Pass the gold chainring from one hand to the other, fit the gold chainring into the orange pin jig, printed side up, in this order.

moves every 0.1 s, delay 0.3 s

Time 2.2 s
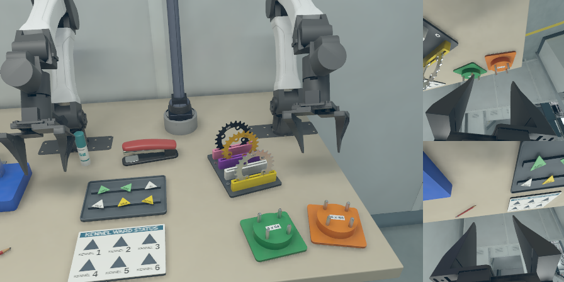C535 R410623402509574434599501515075 L560624417500581442592477468075

hold
R505499500501497500500
R513496501501492500500
R526493503502483499500
R540490505502474499500
R551490508502467498500
R558492512501463497500
R562494516500462497500
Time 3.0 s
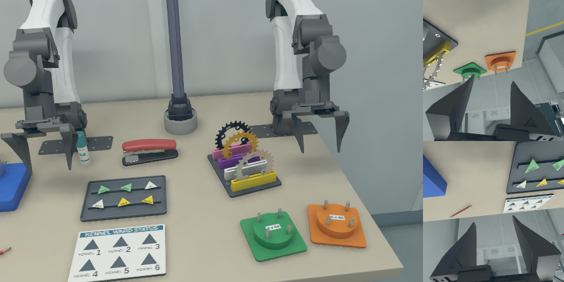C535 R416622403519575437596499528075 L560624417500581442592477468075

R563495520499462496500
R564497523499462496500
R563499525499462496462
R564500527498461495500
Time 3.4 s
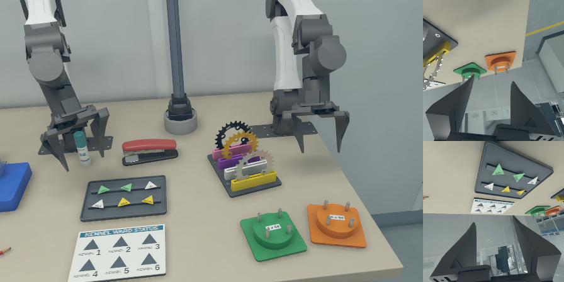C535 R438619408548575454573496568075 L560624417500581442592477468075

R563500528498461495500
R563501529497462494500
R563502530497462494500
R559505530497465494500
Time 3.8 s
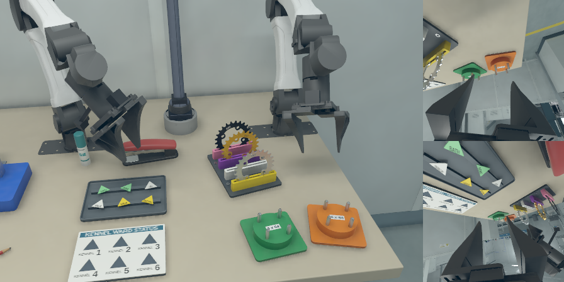C535 R461619417568571482531494595037 L560624417500581442592477468075

R552507527497469495500
R540508522497476496500
R527507515498484497500
R516505508499491498500
